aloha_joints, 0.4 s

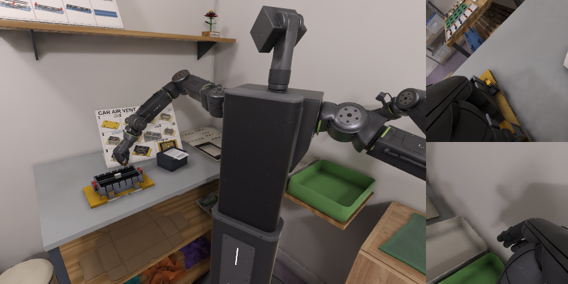R joints -40 68 66 140 106 -72 35, 324 -267 308, -11 51 -85, 98 18 -2, 81, tips 13 -10 103, 18 89 104, 3 90 105, -11 90 102, -24 88 86. L joints 107 58 109 106 -90 -24 -2, -84 622 76, 8 -5 -100, 94 -34 9, 2, tips 13 -28 104, 13 -48 106, 5 -37 55, -9 -35 48, -18 -34 44. Torso joints 732. Base. Camera -657 -159 578, 81 44 -40, 49 -87 4
[1.869, 1.004, 1.894, 1.852, -1.574, -0.422, -0.040, 0.03, 0.013, -0.028, 0.104, 0.013, -0.048, 0.106, 0.005, -0.037, 0.055, -0.009, -0.035, 0.048, -0.018, -0.034, 0.044, -0.696, 1.185, 1.146, 2.447, 1.852, -1.264, 0.618, 1.00, 0.013, -0.010, 0.103, 0.018, 0.089, 0.104, 0.003, 0.090, 0.105, -0.011, 0.090, 0.102, -0.024, 0.088, 0.086, 0.732, 0.000, 0.000, 0.000]

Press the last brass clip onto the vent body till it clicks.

[1.874, 1.019, 1.908, 1.844, -1.560, -0.394, -0.054, 0.00, 0.014, -0.036, 0.101, 0.014, -0.040, 0.102, 0.005, -0.037, 0.055, -0.009, -0.034, 0.049, -0.018, -0.034, 0.044, -0.696, 1.185, 1.146, 2.448, 1.851, -1.263, 0.618, 1.00, 0.013, -0.010, 0.103, 0.018, 0.089, 0.104, 0.003, 0.089, 0.105, -0.011, 0.090, 0.102, -0.024, 0.088, 0.086, 0.732, 0.000, 0.000, 0.000]
